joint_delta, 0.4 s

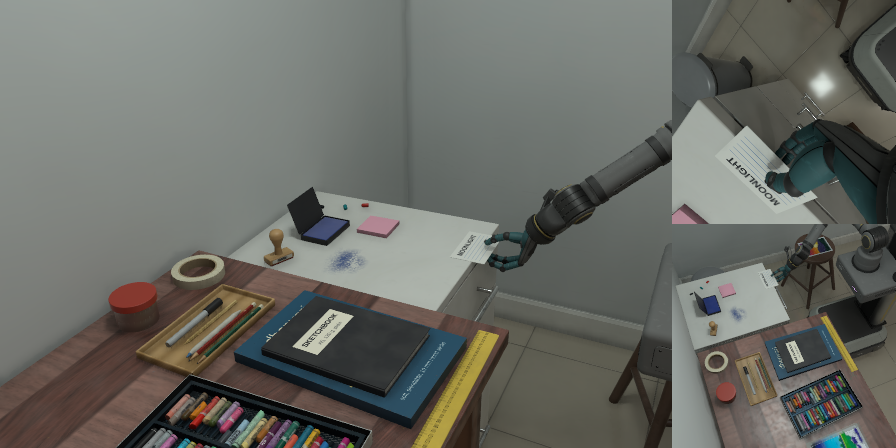R joints 85 79 55 114 37 -23 67, 509 -185 681, 98 1 -21, -21 0 -98, 20, tips 13 23 104, 17 55 105, 3 57 105. Torso joints 456. Camera 146 1026 1390, 47 -76 -45, -86 -50 -6

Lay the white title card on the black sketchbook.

R497500500496502501500482t501516496i500489497m500493498
